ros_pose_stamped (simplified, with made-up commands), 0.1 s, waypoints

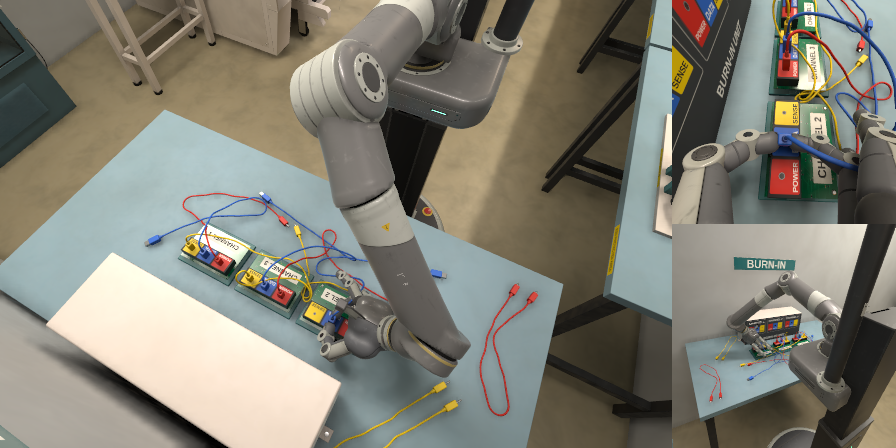R 601 49 52, -2 -67 -75, -100 4 -1, 9, tips 0 -17 157, 30 98 175, 0 15 159, -30 95 176. Base. Camera 778 136 839, -44 -20 -87, -43 90 1
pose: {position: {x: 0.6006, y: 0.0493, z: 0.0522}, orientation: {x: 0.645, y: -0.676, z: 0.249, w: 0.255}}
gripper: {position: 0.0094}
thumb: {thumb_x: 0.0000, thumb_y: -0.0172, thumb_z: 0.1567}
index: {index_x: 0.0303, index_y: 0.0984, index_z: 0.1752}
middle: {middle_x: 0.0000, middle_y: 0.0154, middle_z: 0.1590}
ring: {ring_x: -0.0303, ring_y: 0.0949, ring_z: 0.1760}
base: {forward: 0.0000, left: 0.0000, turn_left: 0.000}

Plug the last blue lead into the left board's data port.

pose: {position: {x: 0.6004, y: 0.0474, z: 0.0411}, orientation: {x: 0.644, y: -0.676, z: 0.248, w: 0.257}}
gripper: {position: 0.0000}
thumb: {thumb_x: 0.0000, thumb_y: 0.0015, thumb_z: 0.1452}
index: {index_x: 0.0303, index_y: 0.0987, index_z: 0.1751}
middle: {middle_x: 0.0000, middle_y: -0.0160, middle_z: 0.1382}
ring: {ring_x: -0.0303, ring_y: 0.0947, ring_z: 0.1761}
